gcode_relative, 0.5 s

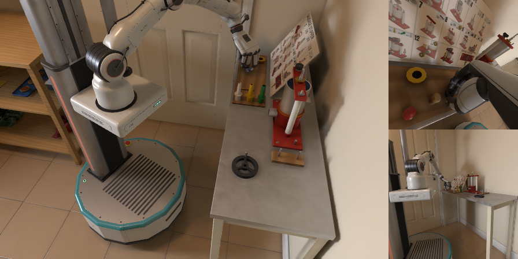R 340 663 772, 0 0 -100, 97 -26 0, 20, tips 21 43 176, 34 87 179, 9 83 177, -14 57 90, -30 56 81. Base. Camera 840 -543 1594, -40 57 -71, 82 57 -1

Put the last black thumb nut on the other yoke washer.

G91 G1 X-0.1 Y0.0 Z12.6 A0.0 B0.0 C0.0 S5.1
M100 (thumb) 1.2 2.5 -0.2
M100 (index) -0.7 -0.9 -0.8
M100 (middle) -0.7 -1.1 -0.1
M100 (ring) -0.7 1.2 -7.0
M100 (little) -0.5 1.4 -5.5
